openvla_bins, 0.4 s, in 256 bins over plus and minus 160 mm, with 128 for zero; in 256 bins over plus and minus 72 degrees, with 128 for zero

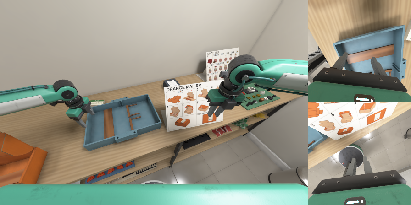R 264 49 456, 0 70 72, 100 0 0, 22. L -371 94 579, 0 70 71, 8 -71 70, 75. Base. Head 0 46. Camera 1497, 0 -70 -72

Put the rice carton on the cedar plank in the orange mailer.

128 128 129 128 128 128 51 109 79 132 128 126 126 198 128 128 128 128 128
